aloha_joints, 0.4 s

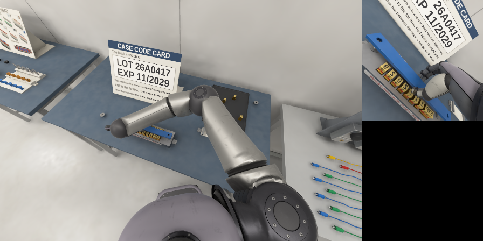R joints 89 -2 69 90 -122 -92 128, 458 111 68, 2 -3 -100, 87 -50 3, 23, tips 13 21 104, 20 56 105, 5 56 105, -8 36 46. Torso joints 839. Base. Head -10 59. Camera 118 -13 646, 51 -9 -86, -18 -98 0
[1.559, -0.043, 1.199, 1.571, -2.133, -1.611, 2.229, 0.28, 0.013, 0.021, 0.104, 0.020, 0.056, 0.105, 0.005, 0.056, 0.105, -0.008, 0.036, 0.046, 0.839, 0.000, 0.000, 0.000, -0.181, 1.027]

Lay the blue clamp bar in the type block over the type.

[1.553, -0.045, 1.191, 1.567, -2.138, -1.603, 2.234, 0.10, 0.014, 0.033, 0.102, 0.019, 0.050, 0.104, 0.005, 0.050, 0.103, -0.008, 0.035, 0.047, 0.839, 0.000, 0.000, 0.000, -0.182, 1.027]
